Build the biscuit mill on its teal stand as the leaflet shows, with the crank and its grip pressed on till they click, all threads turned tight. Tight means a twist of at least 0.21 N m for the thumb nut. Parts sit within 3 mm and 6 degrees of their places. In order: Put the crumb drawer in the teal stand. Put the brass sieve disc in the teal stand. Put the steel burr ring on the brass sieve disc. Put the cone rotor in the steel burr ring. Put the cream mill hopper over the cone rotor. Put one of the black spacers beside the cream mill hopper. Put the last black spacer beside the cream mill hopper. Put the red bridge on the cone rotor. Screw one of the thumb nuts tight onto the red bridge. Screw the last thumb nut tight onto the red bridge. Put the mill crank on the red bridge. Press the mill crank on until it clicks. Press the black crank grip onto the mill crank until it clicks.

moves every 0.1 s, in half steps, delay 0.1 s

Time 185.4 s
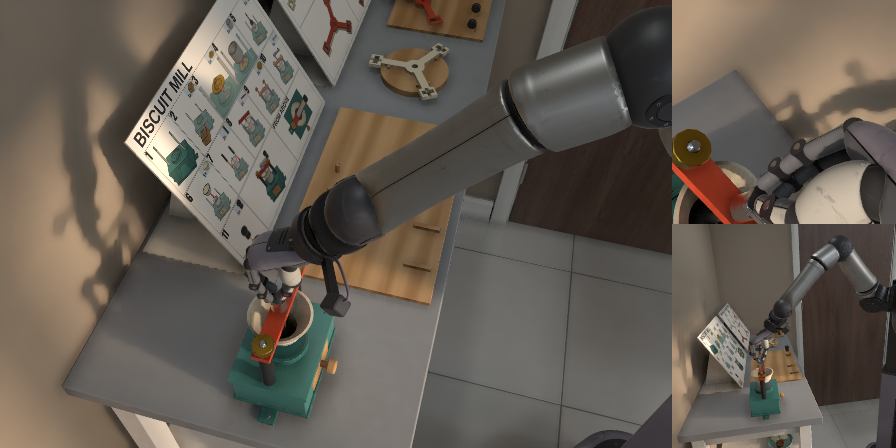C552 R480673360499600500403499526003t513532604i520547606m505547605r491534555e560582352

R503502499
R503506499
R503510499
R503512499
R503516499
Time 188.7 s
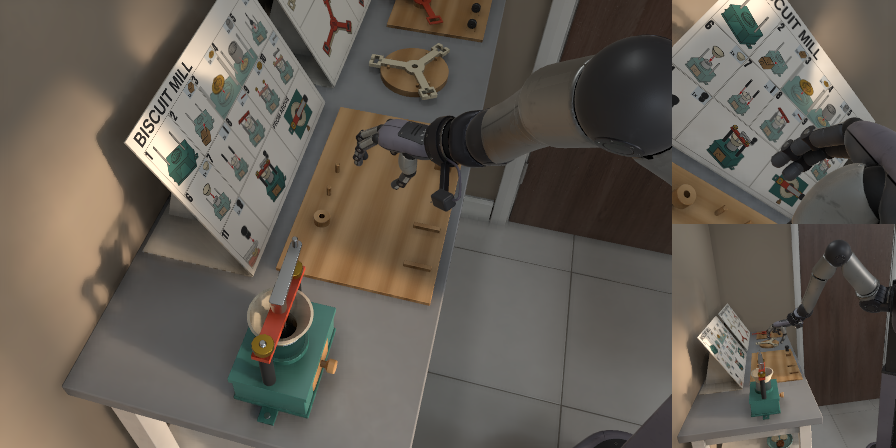C552 R517678418473594519423467555048t513509604i520570605m505570605r491534555e554588354

R582548620500522500500
R579550621498524499500
R579552621496524495500
R578552620495522494500
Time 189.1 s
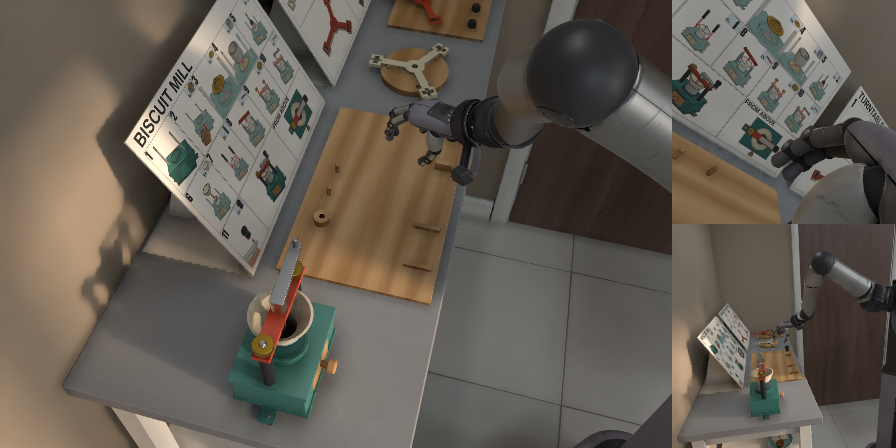C552 R529686437475594522430467564048t513509604i520570605m505570605r491534555e550596370

R579554618493522493500
R578554620491522492500
R577556617490522490500
R572556611490522490500
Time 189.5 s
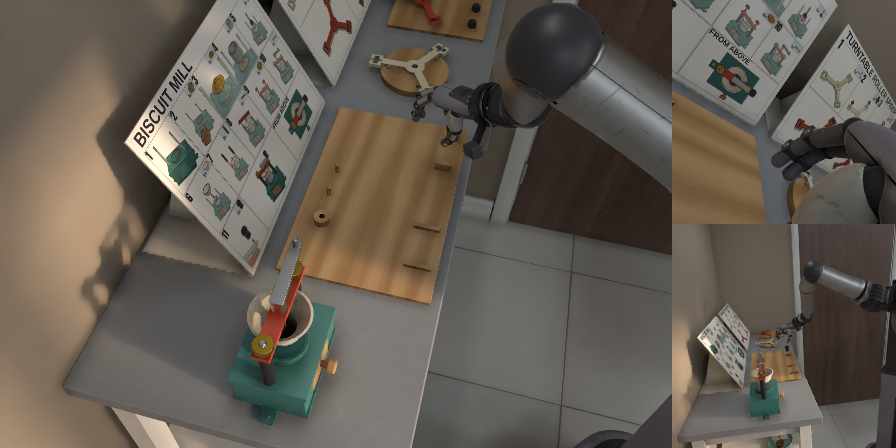C552 R540694455481596520437473573048t513509604i520570605m505570605r491534555e552603387

R563550595491518492500
R551542577493516493500
R537530552
R521516529497506498500
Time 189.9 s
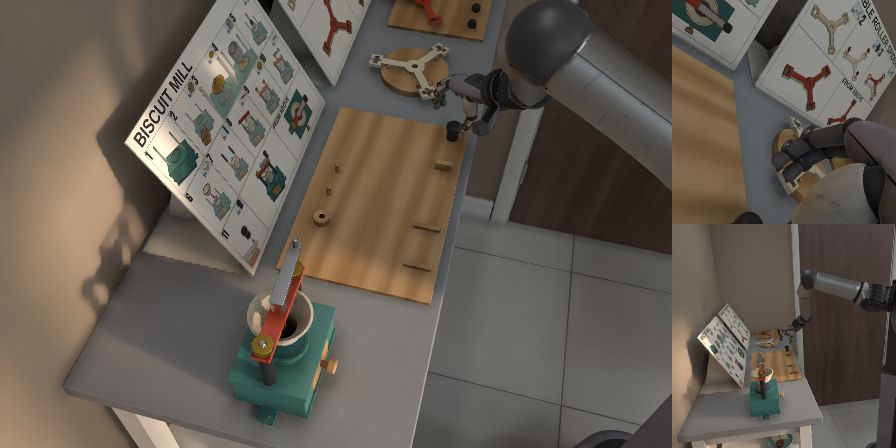C552 R550702470487598516443479580048t513509604i520570605m505570605r491534555e556611398

hold
hold
R501500498
hold
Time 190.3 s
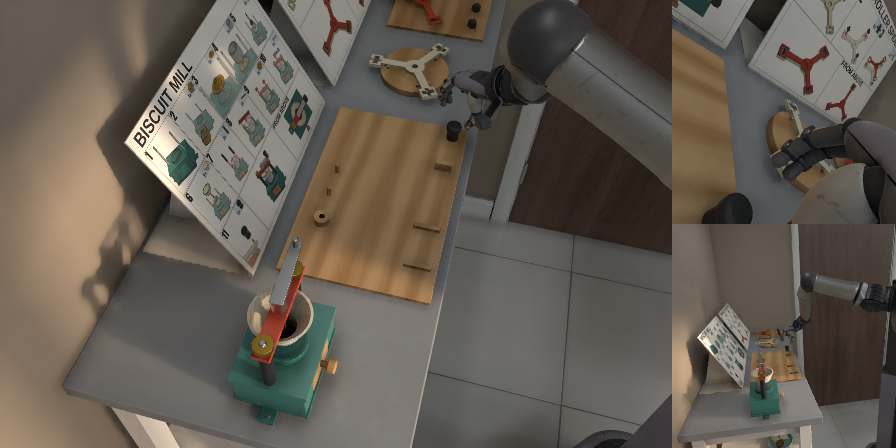C552 R552704473489598515444481581048t513509604i520570605m505570605r491534555e557612400

hold
hold
R499498497
R498498496
hold
R498498496
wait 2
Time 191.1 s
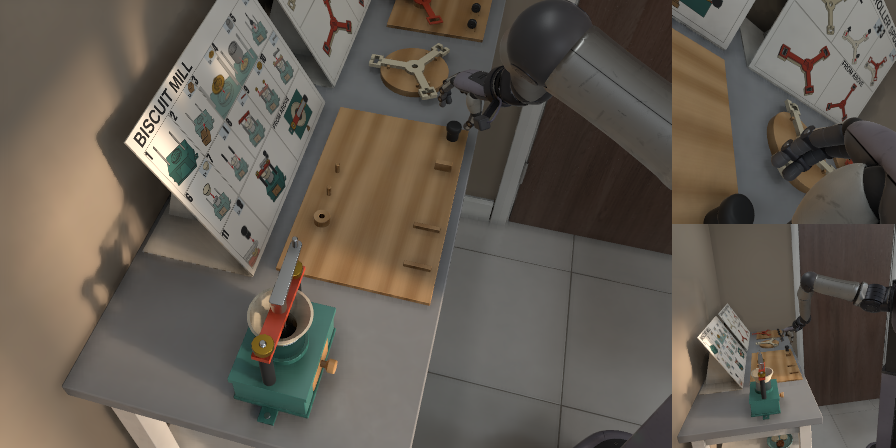C552 R551704472489598516444481581048t513509604i520570605m505570605r491534555e556612399

R501516498501502498500t500505500i500495500m500495500
R501534498
R503546499i500495500m500495500
R501548498t500504500i500495500m500495500
R501534498t500504500i500495500m500495500
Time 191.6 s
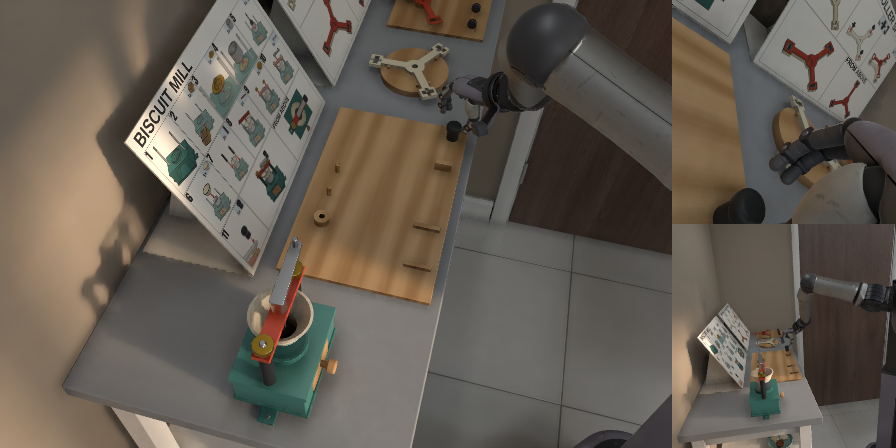C552 R552709473489598516445481581039t513513604i520565605m505565605r491534555e557615402

R501520498t500504500i500495500m500495500
Rt500504500i500495500m500495500
Rt500504500i500495500m500495500
Rt500504500i500495500m500495500
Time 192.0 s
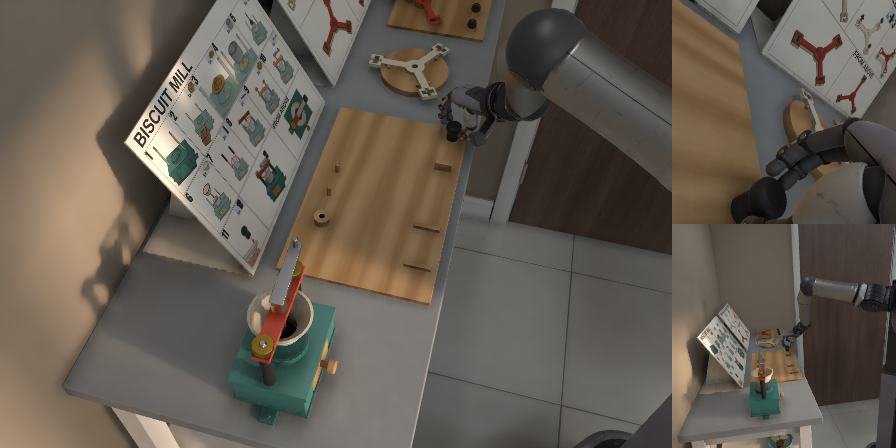C552 R552712473489598516445481581029t513518604i520559605m505559605r491534555e558617403

Rt499504500i500495500m500495500
Rt499504500i500495500m500494500
Rt500502499i500499499m500498499
Rt501508498i499497499m500497498r500500499
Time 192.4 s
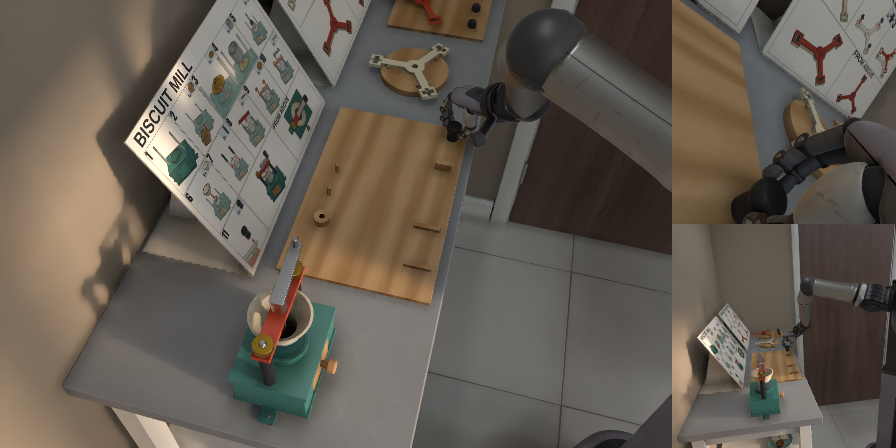C552 R552712473489598516445481581023t512519605i520554606m505554606r491534555e558617403

Rt502514496i499495498m500495497r500500497
Rt501515496m500494497
Ri499493498m500493497
Rr500500498
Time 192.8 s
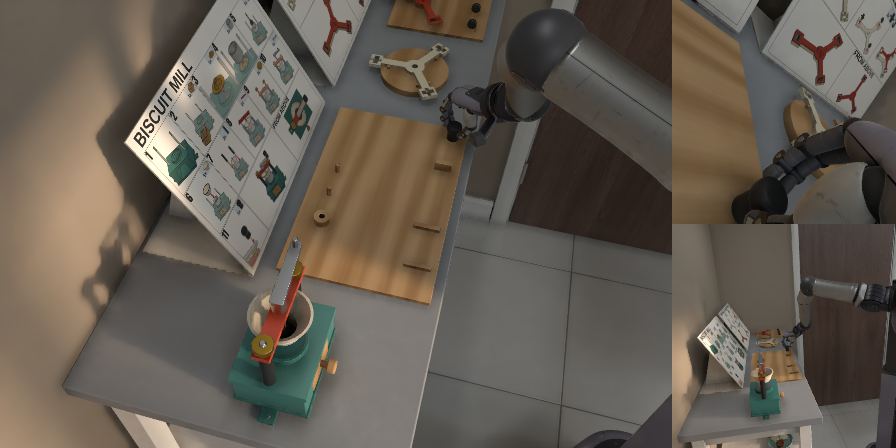C552 R552712473489598516445481581021t513521604i520554605m506555605r491534553e558617403

Rr500500498
R498494496r500500498
R494480488500496500500
R484462477500492500500t501514497m499493498r500501498
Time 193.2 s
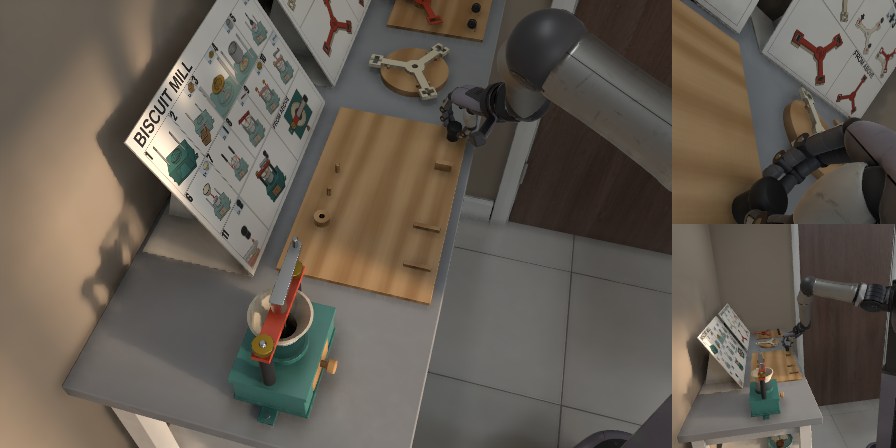C552 R552712472489598516445481581021t513521604i520554605m506554605r491534550e557616402

R467442453500482500500
R450430429500474500500
R435424408498468499500r500501498
R428422397498466499500
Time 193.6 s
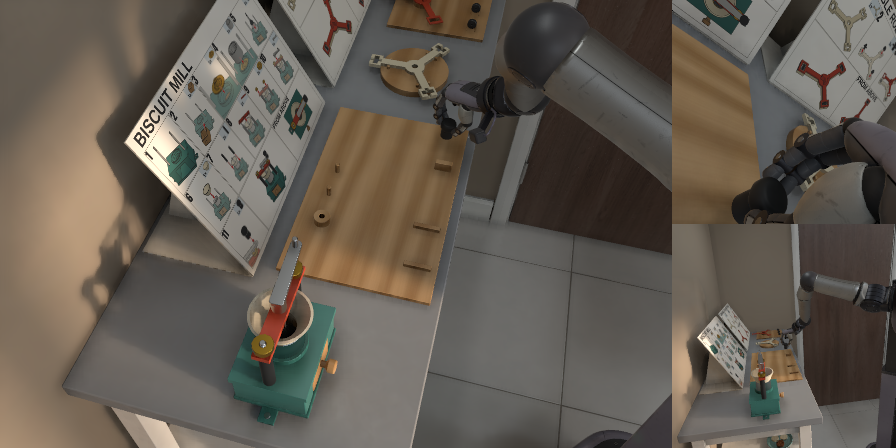C552 R545703464488598515436481574021t513521604i520554605m505554605r491535549e554609394

R423424390498464499500
R421426389498464499500
R421426386498462499500
R421428386498462499500
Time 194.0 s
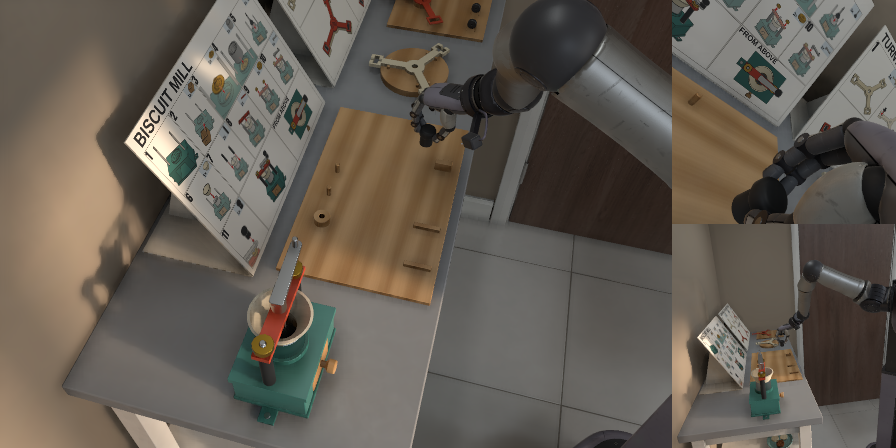C552 R531690445486598511421482559021t513521604i520554605m505554605r491536547e552598381

R419428385498462499500
R419430385498462499500
R419432385498462499500
R419434385500462500500
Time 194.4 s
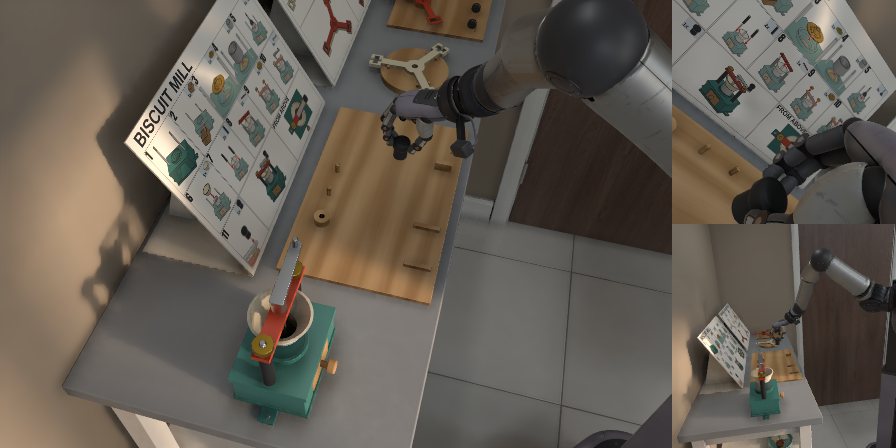C552 R520681430485599508412483544021t513521604i520554605m505554605r491536547e555588368

R418436382498462499500
R418436382498464499500
R417438381500462500500
R417440381500462500500
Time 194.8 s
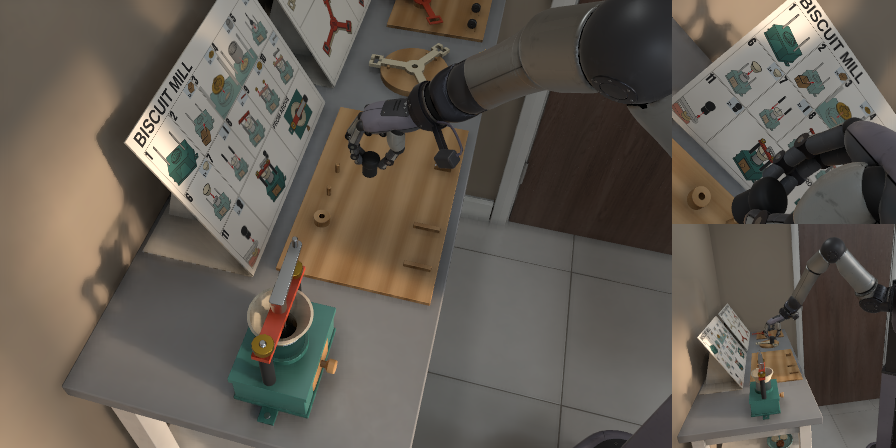C552 R507671412484599504405484526021t513521604i520554605m505554605r491536547e561581358

R417444381500462500500e525480454
R417448381501464498500
R418456382501464498500
R422468388501466498500
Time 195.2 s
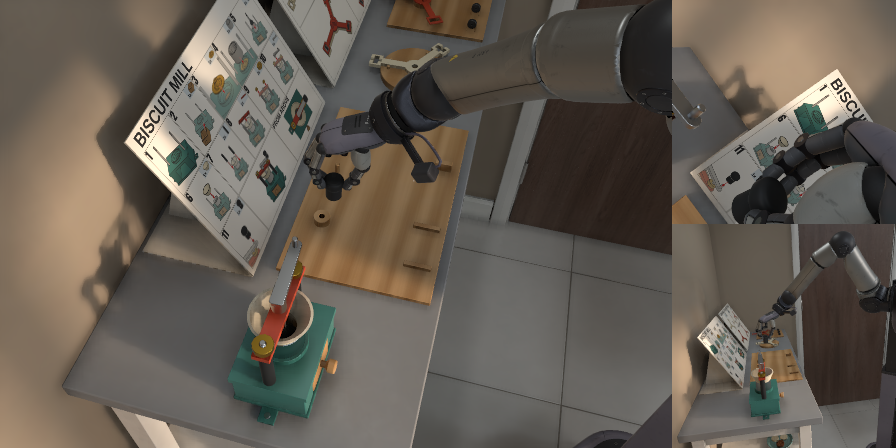C552 R494663394484599502402484507021t513521604i520554605m505554605r491536547e564578351

R436486407498472499500
R451502430498478499500
R472508456
R487506476499492502500
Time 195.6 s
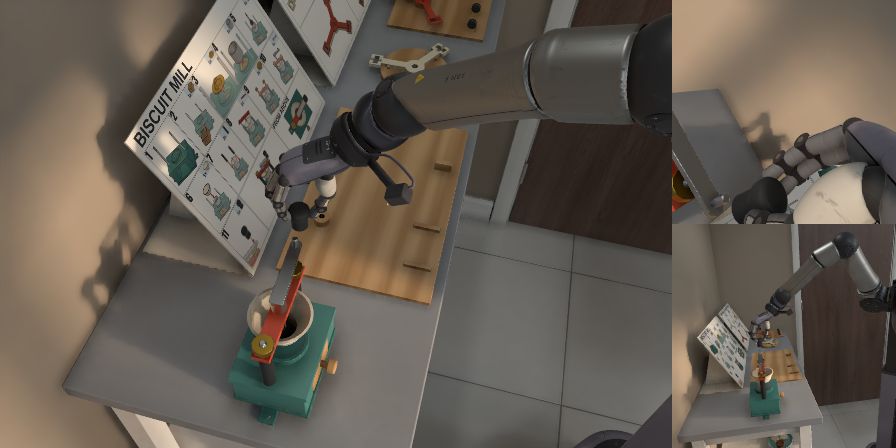C552 R485662381485599499401485494021t513521604i520554605m505554605r491536547e563580348

hold
R501498496
hold
hold
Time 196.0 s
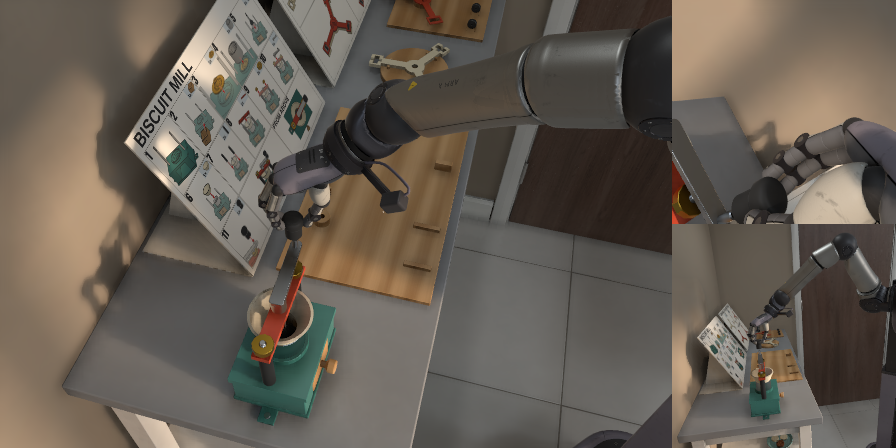C552 R484663380484599499402484492021t513521604i520554605m505554605r491536547e562581348

hold
hold
R504498501
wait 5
R501502498501500498500
R501504498502500497500
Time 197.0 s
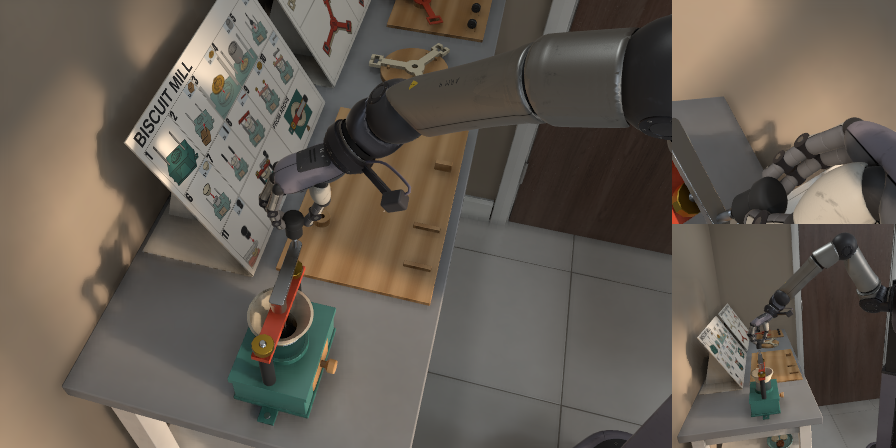C552 R485663380484599499402484493021t513521604i520554605m505554605r491536547e562580348

R499506497
R501508496
R502510497503500499500
R504510498
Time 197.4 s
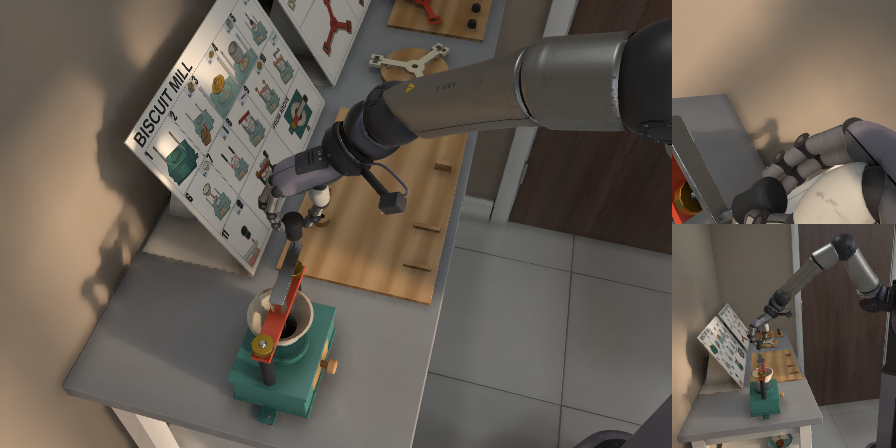C552 R484664380486599500401486492021t513521604i520554605m505554605r491536547e562581348

R503510499
R503510499
R501512498
R501512498
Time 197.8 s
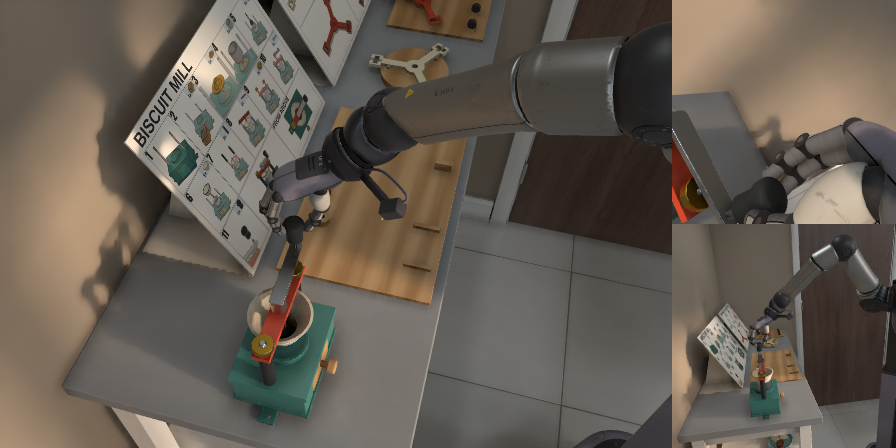C552 R485666380486599501401486492021t513521604i520554605m505554605r491536547e561582348

R501512498
R503512499
R503512499
R504510498
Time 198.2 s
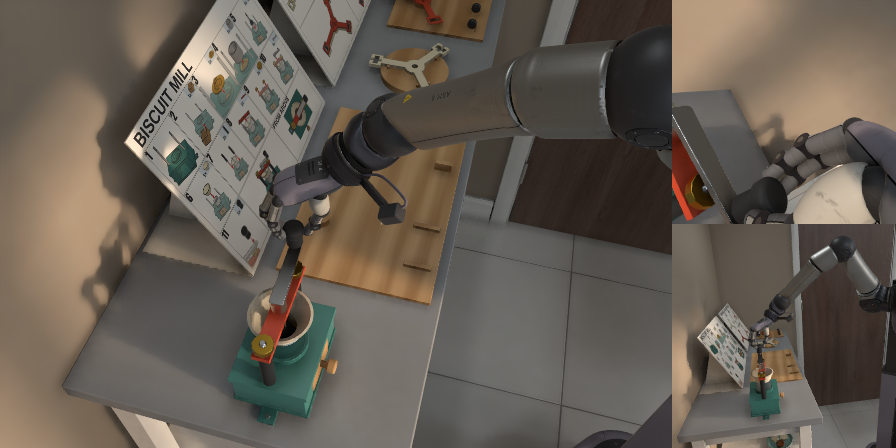C552 R485668380486599501401486492021t513521604i520554605m505554605r491536547e560583348

hold
hold
R501500498
hold
